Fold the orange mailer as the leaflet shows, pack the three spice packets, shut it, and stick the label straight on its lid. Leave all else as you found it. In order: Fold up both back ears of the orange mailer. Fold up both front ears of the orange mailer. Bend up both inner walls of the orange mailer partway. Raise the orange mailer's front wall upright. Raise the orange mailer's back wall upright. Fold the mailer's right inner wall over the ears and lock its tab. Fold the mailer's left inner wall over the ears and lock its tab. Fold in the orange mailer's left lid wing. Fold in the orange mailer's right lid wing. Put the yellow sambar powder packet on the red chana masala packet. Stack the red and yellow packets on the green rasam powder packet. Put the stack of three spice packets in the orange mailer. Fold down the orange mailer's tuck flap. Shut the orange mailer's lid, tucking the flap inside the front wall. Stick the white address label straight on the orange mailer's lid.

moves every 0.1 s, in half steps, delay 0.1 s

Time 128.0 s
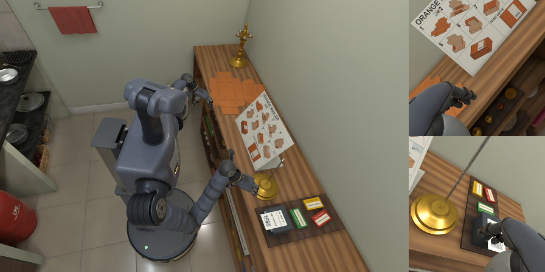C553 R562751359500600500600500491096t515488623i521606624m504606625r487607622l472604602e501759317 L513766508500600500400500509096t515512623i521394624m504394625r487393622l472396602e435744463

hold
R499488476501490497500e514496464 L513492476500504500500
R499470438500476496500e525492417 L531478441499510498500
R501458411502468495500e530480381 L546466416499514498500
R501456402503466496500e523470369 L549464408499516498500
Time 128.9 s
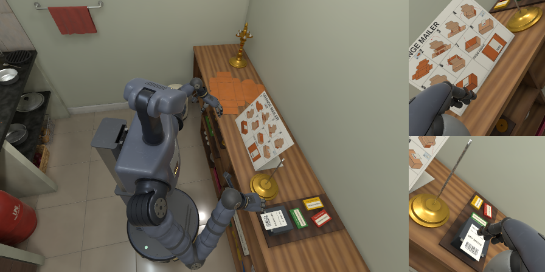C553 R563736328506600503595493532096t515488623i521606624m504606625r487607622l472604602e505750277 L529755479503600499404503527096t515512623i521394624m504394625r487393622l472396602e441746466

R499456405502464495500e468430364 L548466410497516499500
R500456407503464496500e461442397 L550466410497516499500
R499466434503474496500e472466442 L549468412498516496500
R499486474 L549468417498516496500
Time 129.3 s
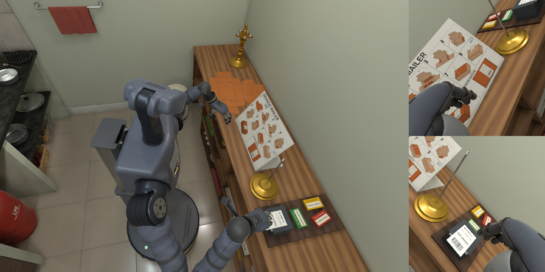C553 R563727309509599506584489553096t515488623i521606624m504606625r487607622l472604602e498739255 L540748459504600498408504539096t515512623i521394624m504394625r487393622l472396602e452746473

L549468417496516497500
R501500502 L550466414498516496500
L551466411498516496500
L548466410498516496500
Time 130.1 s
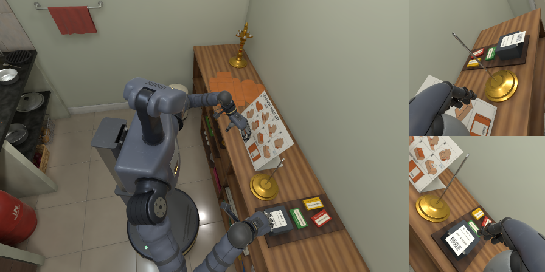C553 R563727309509599506584489554096t515488623i521606624m504606625r487607622l472604602e498739255 L561734422506600495420508559096t515512623i521394624m504394625r487393622l472396602e494735484

L551466411497516495500e613494454
L551466411496516495500e607498442
L537474433496512497500
L517486470
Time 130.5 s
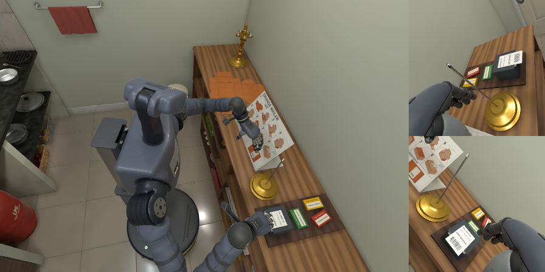C553 R563727309509599506584489554096t515488623i521606624m504606625r487607622l472604602e498739255 L571727403507600493427510568096t515512623i521394624m504394625r487393622l472396602e516734474

hold
hold
L498500501
hold
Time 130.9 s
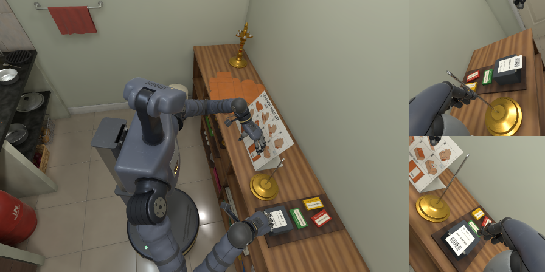C553 R563727309509599506584489554096t515488623i521606624m504606625r487607622l472604602e498739255 L571727404508599493427511568096t515512623i521394624m504394625r487393622l472396602e516734473

R501502497
R501502497 L502500499
hold
L500500500
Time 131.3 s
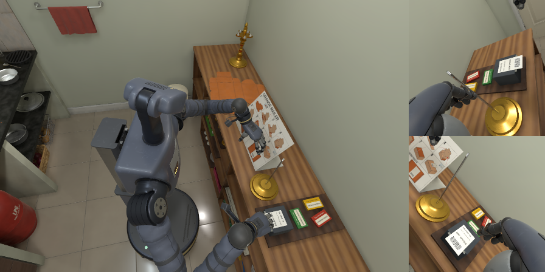C553 R563727309509599506584489554096t515488623i521606624m504606625r487607622l472604602e498739255 L571727403508599493427511568096t515512623i521394624m504394625r487393622l472396602e516734473

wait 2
R500502500 L500502500
R500510500e503510501 L500510500e500510500
R500524500e503524501 L500524500e502524499
R500540500e500538500 L500540500e500538500
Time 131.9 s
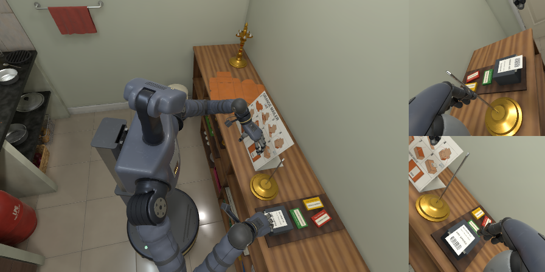C553 R563729309509599506584489554096t515488623i521606624m504606625r487607622l472604602e498741255 L571729403508599493427511568096t515512623i521394624m504394625r487393622l472396602e516736473

R500550500e496546500 L500550500e496546500
R500554500e494548501 L500554500e494548501
R500548500e496546502 L500548500e496546500
R498542501e503540501 L500542500e500542500
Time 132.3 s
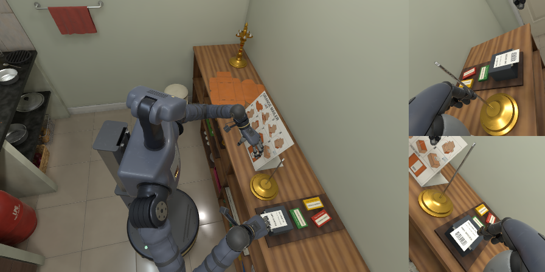C553 R563740309509599506584489554096t515488623i521606624m504606625r487607622l472604602e496752255 L571740403508599493427511568096t515512623i521394624m504394625r487393622l472396602e515747473

R498540501e502540499 L500540500e502542499
R500542500e502542499 L500542500e502542499
R500538500e504540500 L500538500e504542498
R500528500e512536501 L500528500e510536497
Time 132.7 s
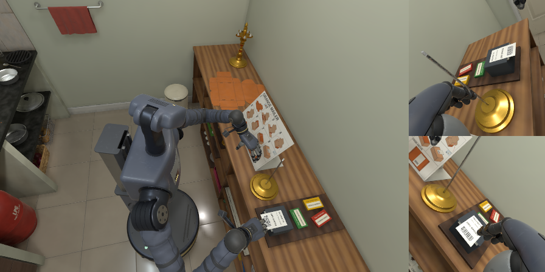C553 R563749309509599506584489554096t515488623i521606624m504606625r487607622l472604602e497761255 L571749403508599493427511568096t515512623i521394624m504394625r487393622l472396602e515756473

R500512500 L500512500
hold
hold
L497502499
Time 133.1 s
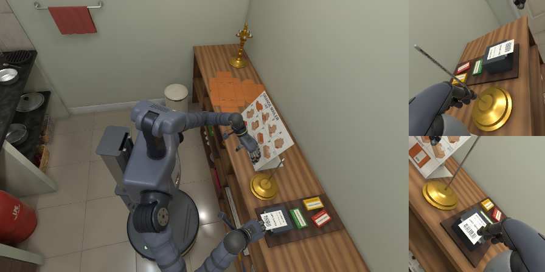C553 R563751309509599506584489554096t515488623i521606624m504606625r487607622l472604602e498763255 L571751403508599493427511568096t515512623i521394624m504394625r487393622l472396602e517758473

R500502500
hold
Le502514486
Le505528469
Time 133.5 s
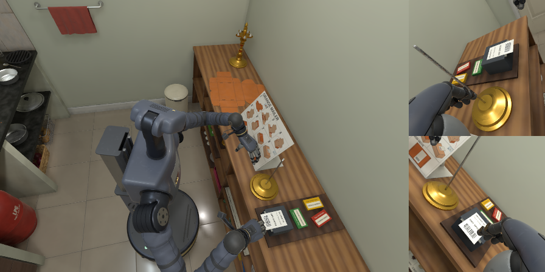C553 R563752309509599506584489554096t515488623i521606624m504606625r487607622l472604602e498763255 L571751403508599493427511568096t515512623i521394624m504394625r487393622l472396602e517759472

Le504532462
hold
hold
hold
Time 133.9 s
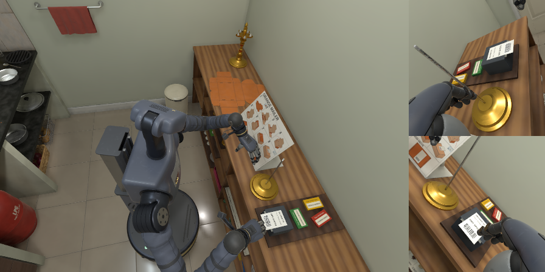C553 R563752309509599506584489554096t515488623i521606624m504606625r487607622l472604602e498763255 L571751403508599492427511568096t515512623i521394624m504394625r487393622l472396602e517763467

hold
B500500503
L500500500 B499500508
B498500515
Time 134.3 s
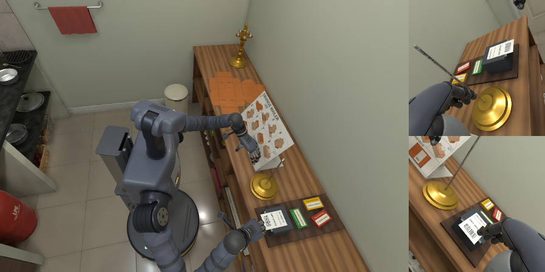C553 R563752309509599506583489554096t515488623i521606624m504606625r487607622l472604602e499763256 L571751404508599493427511568096t515512623i521394624m504394625r487393622l472396602e516763468

B498500522
L499500503 B498500528
R501500502 B497500533
B496500539
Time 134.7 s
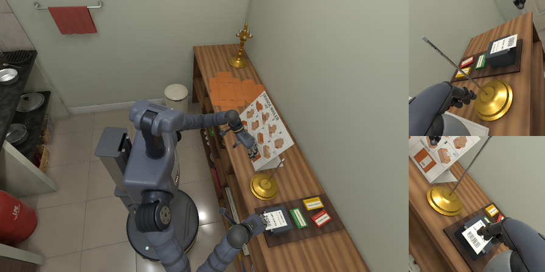C553 R566752319508599507579489561096t515488623i521606624m504606625r487607622l472604602e506763260 L566751414508599493422511561096t515512623i521394624m504394625r487393622l472396602e507763473

R498500501500498500500 L498500501 B495500544
B495500549
B495500554
R501500502 B495500559
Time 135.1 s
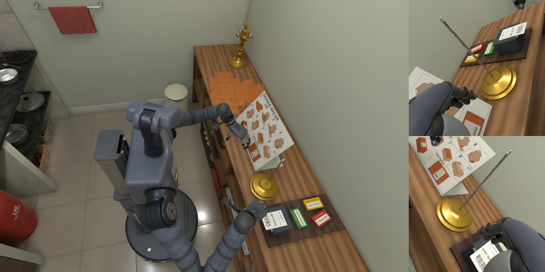C553 R570752336507599508568489572096t515488623i521606624m504606625r487607622l472604602e519763269 L556751430509599495414511549096t515512623i521394624m504394625r487393622l472396602e489763479

L498500501 B494500564
B493500568
B493500571
B493499574
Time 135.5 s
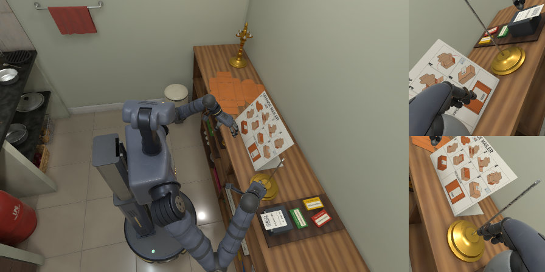C553 R571752357506599509555489583096t515488623i521606624m504606625r487607622l472604602e535763284 L541751447510599496406511534096t515512623i521394624m504394625r487393622l472396602e462763484

B492499578
B492499580
B492499582
B492499584
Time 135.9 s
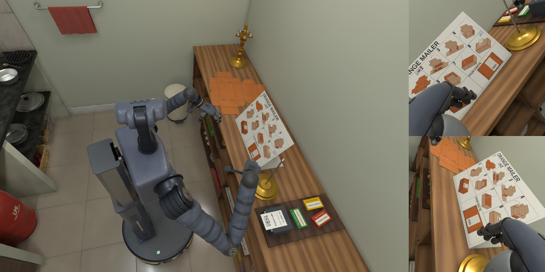C553 R566752388503599510531489595096t515488623i521606624m504606625r487607622l472604602e548763306 L513751467511599499401511508096t515512623i521394624m504394625r487393622l472396602e430763483

R500500500 L500500500 B491499585
B491499585
B492499586
B492499586
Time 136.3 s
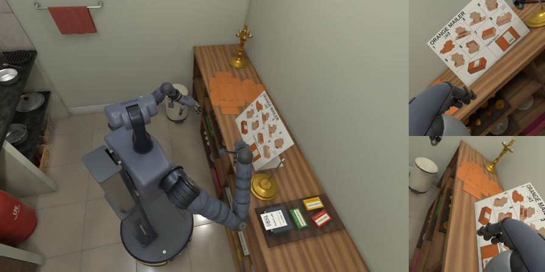C553 R552752416500599511506489599096t515488623i521606624m504606625r487607622l472604602e557763332 L481751479511599502402511482096t515512623i521394624m504394625r487393622l472396602e398763474

B492499586
B492499584
B492499583
B492499581
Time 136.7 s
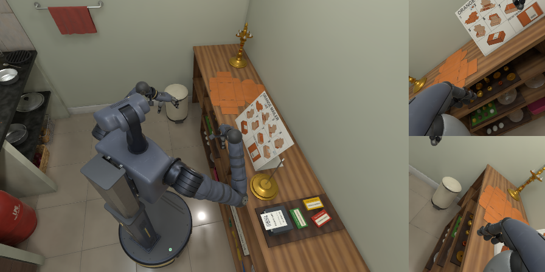C553 R536752438498599510483489598096t515488623i521606624m504606625r487607622l472604602e559763360 L452751483510599504409511461096t515512623i521394624m504394625r487393622l472396602e369763456

B492499579
B493499575
B493499572
B493499569
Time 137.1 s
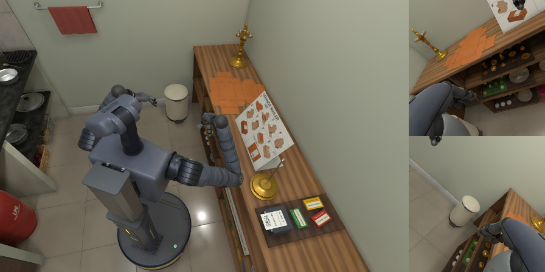C553 R513752455496599510461489591096t515488623i521606624m504606625r487607622l472604602e554763384 L421751479509599506420511440096t515512623i521394624m504394625r487393622l472396602e347763434

B494499566
B494499561
B495499557
B495499552
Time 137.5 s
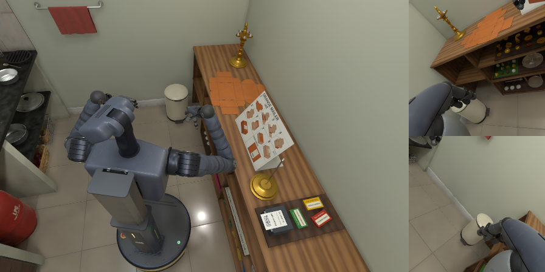C553 R492752465494599509444489582096t515488623i521606624m504606625r487607622l472604602e546763403 L397751471507599508433511426096t515512623i521394624m504394625r487393622l472396602e333763413

R502500499 B496499547
B496500541
L503500501 B497500536
B497500531
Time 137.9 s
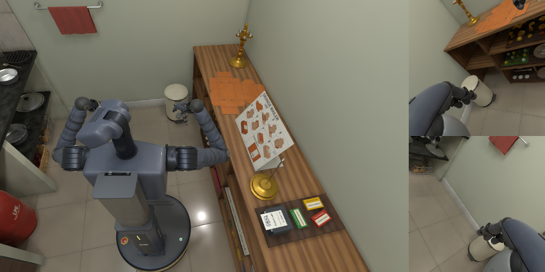C553 R475752470493599508432489573096t515488623i521606624m504606625r487607622l472604602e539763415 L380751462506599509445511417096t515512623i521394624m504394625r487393622l472396602e327763398

B498500525
R502500499 B498500519
B499500513
L503498501 B499500507
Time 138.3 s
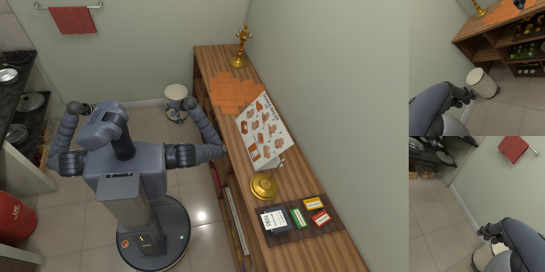C553 R469752471492599507428489569096t515488623i521606624m504606625r487607622l472604602e535763420 L374751458505599509450511414096t515512623i521394624m504394625r487393622l472396602e324763390

hold
hold
hold
B502500500
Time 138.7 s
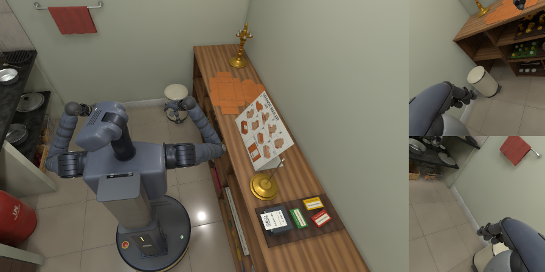C553 R468752471492599507428489568096t515488623i521606624m504606625r487607622l472604602e535763420 L374751457505599509451511414096t515512623i521394624m504394625r487393622l472396602e324763390

B506500500
B512500500
B518500499
B524500499
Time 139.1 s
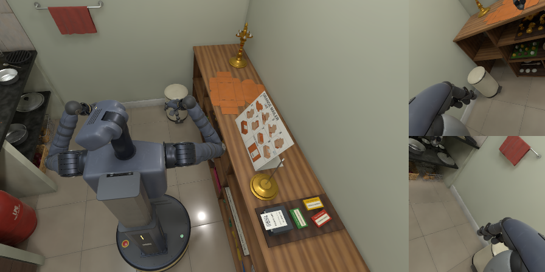C553 R468752474492599507428489569096t515488623i521606624m504606625r487607622l472604602e535763424 L374751461505599510450511414096t515512623i521394624m504394625r487393622l472396602e324763395

B529500500
B535500500
B540500499
B546500498
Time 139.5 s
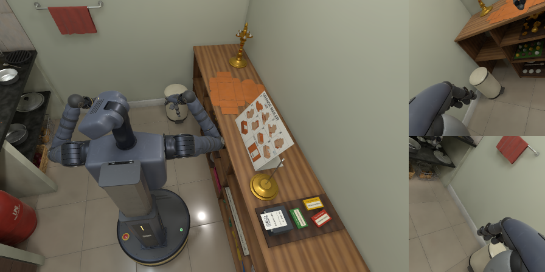C553 R467752487492599508428489569096t515488623i521606624m504606625r487607622l472604602e533763438 L373751474505599510450511414096t515512623i521394624m504394625r487393622l472396602e322763410

B550500498
B554500497
B558500496
B562500495
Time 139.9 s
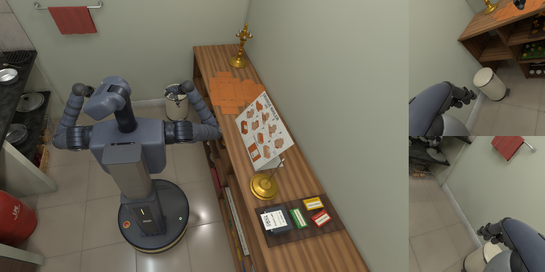C553 R465752509492599507429489570096t515488623i521606624m504606625r487607622l472604602e531763460 L370751497505599509449511415096t515512623i521394624m504394625r487393622l472396602e319763434

B565500495
B568500495
B570500495
B572500495
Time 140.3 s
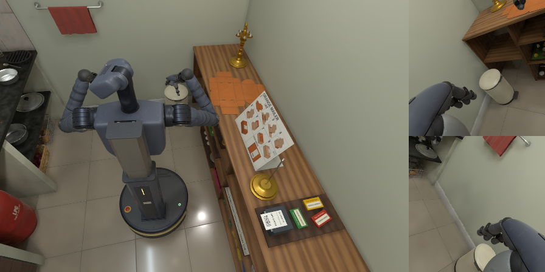C553 R463752537492599508430489570096t515488623i521606624m504606625r487607622l472604602e528763488 L368751526506599509448511415096t515512623i521394624m504394625r487393622l472396602e316763465

B573500495
B574500495
B574500495
B574500494
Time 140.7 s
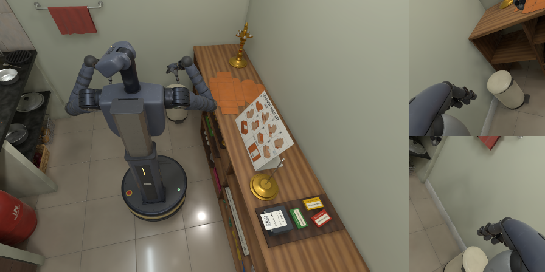C553 R461752568492599508431489571096t515488623i521606624m504606625r487607622l472604602e526763518 L367751559506599509447511416096t515512623i521394624m504394625r487393622l472396602e314763498

B573499494
B572499495
B571500497
B569500497
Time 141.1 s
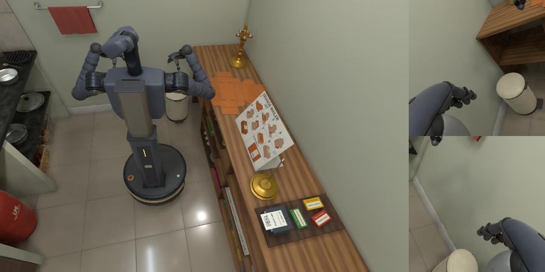C553 R460752599492599508432489573096t515488623i521606624m504606625r487607622l472604602e524763548 L366751591506599509445511417096t515512623i521394624m504394625r487393622l472396602e311763531

B566500495
B563500495
B559500496
B555500496
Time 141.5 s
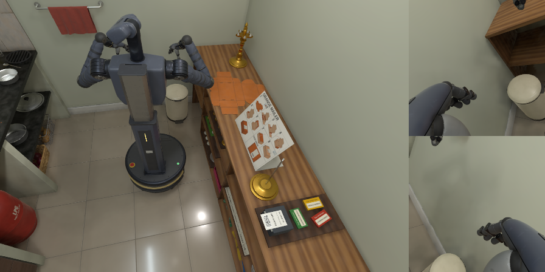C553 R459752627493599508433489573096t515488623i521606624m504606625r487607622l472604602e522763574 L364751620506599509445511417096t515512623i521394624m504394625r487393622l472396602e310763560

B551500496
B547500497
B542500497
B537500497
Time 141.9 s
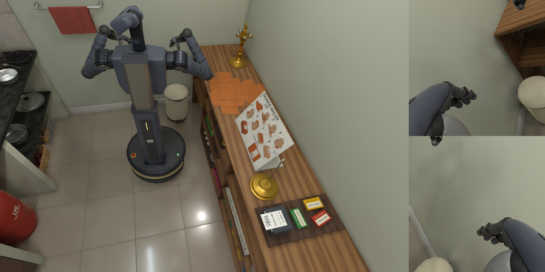C553 R459752648493599508433489574096t515488623i521606624m504606625r487607622l472604602e522763594 L364751642506599509444511418096t515512623i521394624m504394625r487393622l472396602e309763581

B531500497
B526500498
B520500499
B514500499
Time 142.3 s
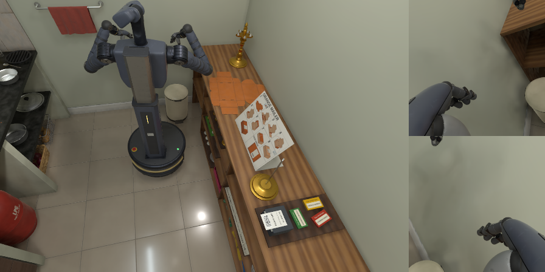C553 R459752661493599508434489574096t515488623i521606624m504606625r487607622l472604602e521763605 L364751656506599509443511418096t515512623i521394624m504394625r487393622l472396602e309763594

B508500500
B503500499
B500500495
B500500488
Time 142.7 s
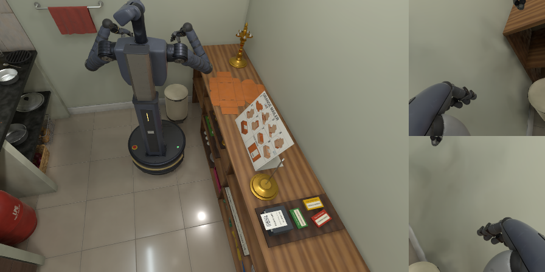C553 R459752664493599508434489575096t515488623i521606624m504606625r487607622l472604602e521763606 L364751659506599509443511419096t515512623i521394624m504394625r487393622l472396602e309763596

B502500481
B503500474
B504500468
R502500499 L503500501 B504500461
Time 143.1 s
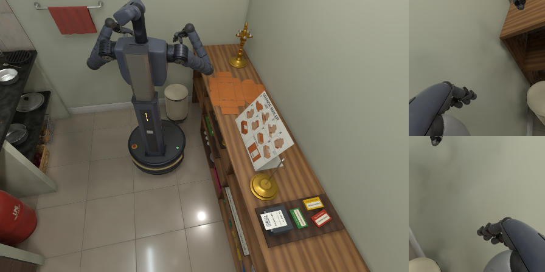C553 R466752662493599508439489579096t515488623i521606624m504606625r487607622l472604602e526763600 L371751663507599508438511422096t515512623i521394624m504394625r487393622l472396602e313763605

B505500455
B506500449
R502500499 B506499444
B507499439
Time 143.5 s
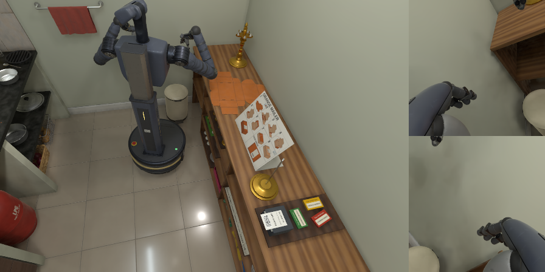C553 R482752656495599509451489586096t515488623i521606624m504606625r487607622l472604602e533763585 L388751670508599507428511432096t515512623i521394624m504394625r487393622l472396602e323763623

B507499435
B508499431
L502500499 B508499427
R502500499 B508499424
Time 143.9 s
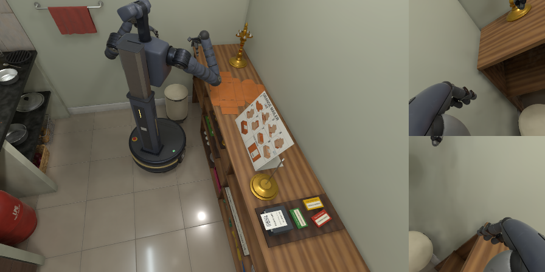C553 R503752644496599510469489594096t515488623i521606624m504606625r487607622l472604602e538763564 L414751677509599506416511448096t515512623i521394624m504394625r487393622l472396602e341763644

B509499421
B509499418
B509499417
B509499416
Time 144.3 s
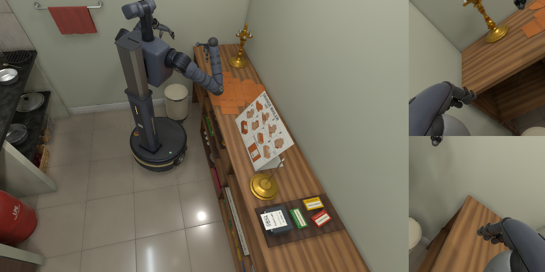C553 R525752624499599511493489599096t515488623i521606624m504606625r487607622l472604602e539763538 L446751678510599503405511469096t515512623i521394624m504394625r487393622l472396602e368763664

B509499416
B509499415
B509499416
B509499417
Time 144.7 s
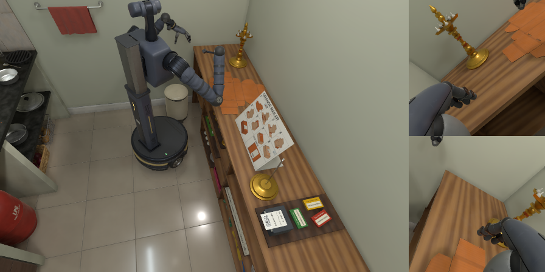C553 R541752598502599511518489598096t515488623i521606624m504606625r487607622l472604602e533763511 L479751670511599501401511494096t515512623i521394624m504394625r487393622l472396602e399763677

B509499419
B509499421
B508499425
B508499428
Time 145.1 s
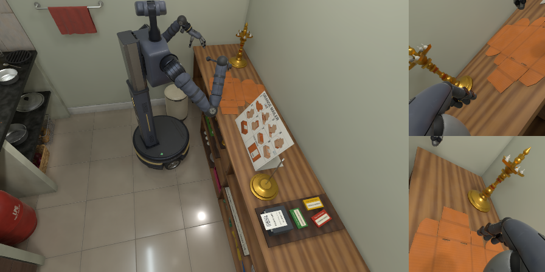C553 R550752571504599510541489591096t515488623i521606624m504606625r487607622l472604602e522763488 L507751655510599498402511519096t515512623i521394624m504394625r487393622l472396602e431763681

B508499431
B507499435
B506499441
B506499446
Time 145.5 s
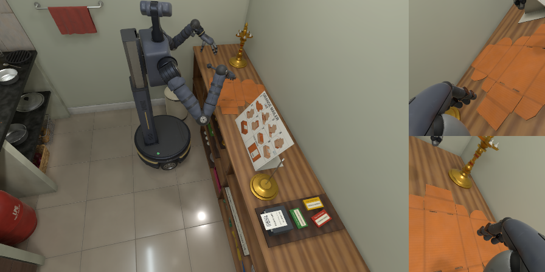C553 R553752547506599509559489580096t515488623i521606624m504606625r487607622l472604602e509763472 L528751638510599496408511538096t515512623i521394624m504394625r487393622l472396602e458763679

L498498501 B505499451
R501500502 B504499457
B504499463
L498500501 B503499469
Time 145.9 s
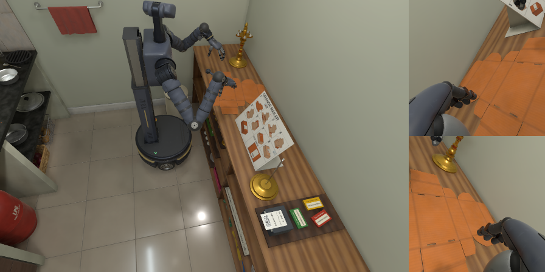C553 R552752528507599508570489570096t515488623i521606624m504606625r487607622l472604602e499763463 L541751623509599494415511552096t515512623i521394624m504394625r487393622l472396602e475763674

B502499476
R499500503 L499500503 B502499482
B501499489
L499500503
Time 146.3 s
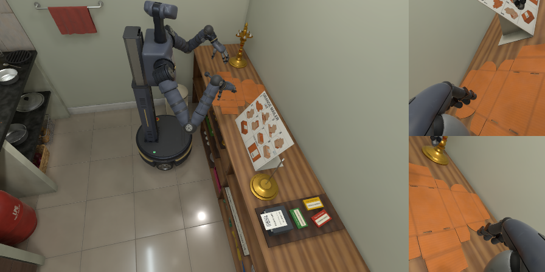C553 R550752522508599507574489566096t515488623i521606624m504606625r487607622l472604602e494763459 L545751617509599494418511556096t515512623i521394624m504394625r487393622l472396602e482763672

hold
hold
hold
hold
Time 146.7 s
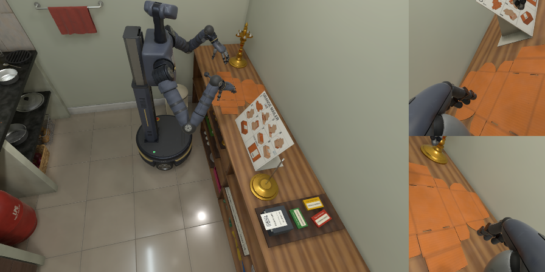C553 R550752522508599507574489566096t515488623i521606624m504606625r487607622l472604602e494763459 L545751617509599494418511556096t515512623i521394624m504394625r487393622l472396602e482763672

B500500500
Li499500500m500508500r500503501
Li497500500m500530494r500525500l501510505
Li495500500m501553474r501555484l504540505
Li495500500m502552453r502560458l507562484
